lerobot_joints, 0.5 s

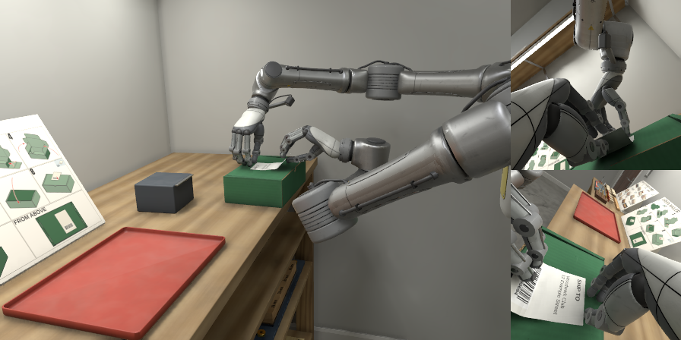R joints 84 32 -64 60 113 -70 -50, 761 -37 941, 0 2 -100, 2 100 2, 18, tips 16 35 133, 25 69 136, 6 70 135, -11 70 131. L joints 59 9 -76 91 -39 -109 93, 656 -63 964, 83 23 -50, -45 -23 -86, 8, tips 16 -32 134, 24 -56 135, 7 -58 135, -11 -56 131. Torso joints 635. Base. Camera 87 921 1226, 55 -79 -26, -83 -56 -4
{"right_j1.pos": 84.2, "right_j2.pos": 32.5, "right_j3.pos": -64.0, "right_j4.pos": 59.6, "right_j5.pos": 113.4, "right_j6.pos": -69.8, "right_j7.pos": -49.6, "right_grip.pos": 17, "right_thumb_x.pos": 16.0, "right_thumb_y.pos": 34.9, "right_thumb_z.pos": 133.5, "right_index_x.pos": 24.8, "right_index_y.pos": 68.6, "right_index_z.pos": 135.8, "right_middle_x.pos": 6.3, "right_middle_y.pos": 69.8, "right_middle_z.pos": 135.2, "right_ring_x.pos": -11.1, "right_ring_y.pos": 70.5, "right_ring_z.pos": 131.0, "left_j1.pos": 58.8, "left_j2.pos": 9.1, "left_j3.pos": -76.2, "left_j4.pos": 90.9, "left_j5.pos": -39.2, "left_j6.pos": -109.4, "left_j7.pos": 93.3, "left_grip.pos": 8, "left_thumb_x.pos": 15.6, "left_thumb_y.pos": -32.5, "left_thumb_z.pos": 133.9, "left_index_x.pos": 24.3, "left_index_y.pos": -55.8, "left_index_z.pos": 135.1, "left_middle_x.pos": 6.5, "left_middle_y.pos": -58.3, "left_middle_z.pos": 135.2, "left_ring_x.pos": -11.1, "left_ring_y.pos": -55.5, "left_ring_z.pos": 131.4, "t1.pos": 635.4, "forward.pos": 0.0, "left.pos": 0.0, "turn_left.pos": 0.0}

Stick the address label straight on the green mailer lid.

{"right_j1.pos": 83.7, "right_j2.pos": 32.0, "right_j3.pos": -64.3, "right_j4.pos": 58.8, "right_j5.pos": 113.1, "right_j6.pos": -69.9, "right_j7.pos": -50.3, "right_grip.pos": 34, "right_thumb_x.pos": 14.0, "right_thumb_y.pos": 21.7, "right_thumb_z.pos": 135.5, "right_index_x.pos": 25.9, "right_index_y.pos": 72.6, "right_index_z.pos": 135.6, "right_middle_x.pos": 7.2, "right_middle_y.pos": 73.8, "right_middle_z.pos": 137.1, "right_ring_x.pos": -11.1, "right_ring_y.pos": 70.4, "right_ring_z.pos": 131.0, "left_j1.pos": 58.8, "left_j2.pos": 9.0, "left_j3.pos": -76.2, "left_j4.pos": 90.7, "left_j5.pos": -39.1, "left_j6.pos": -109.3, "left_j7.pos": 93.3, "left_grip.pos": 0, "left_thumb_x.pos": 16.6, "left_thumb_y.pos": -49.5, "left_thumb_z.pos": 128.9, "left_index_x.pos": 22.3, "left_index_y.pos": -45.8, "left_index_z.pos": 131.1, "left_middle_x.pos": 6.6, "left_middle_y.pos": -52.1, "left_middle_z.pos": 132.8, "left_ring_x.pos": -11.1, "left_ring_y.pos": -51.8, "left_ring_z.pos": 131.3, "t1.pos": 634.8, "forward.pos": 0.1, "left.pos": -0.1, "turn_left.pos": 0.0}
